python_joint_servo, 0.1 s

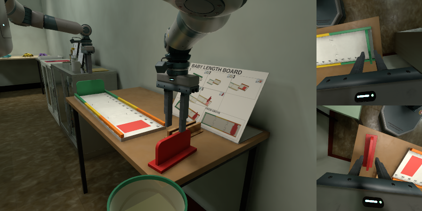R joints 78 46 -99 110 -104 76 -130, 547 -237 122, 0 0 -100, -28 96 0, 46. L joints 45 84 -55 87 87 -79 7, 469 686 177, 0 -1 -100, -9 100 -1, 36. Torso joints 825. Base. Camera 204 -731 383, 47 83 -31, 87 -49 1
right.servo_j([1.366, 0.800, -1.735, 1.917, -1.820, 1.326, -2.268])
right.gripper.move(0.046)
left.servo_j([0.777, 1.466, -0.964, 1.511, 1.513, -1.378, 0.120])
left.gripper.move(0.036)
torso.move(0.825)
base.move(0.000, 0.000, 0.000)

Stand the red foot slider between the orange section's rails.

right.servo_j([1.358, 0.798, -1.738, 1.910, -1.827, 1.318, -2.270])
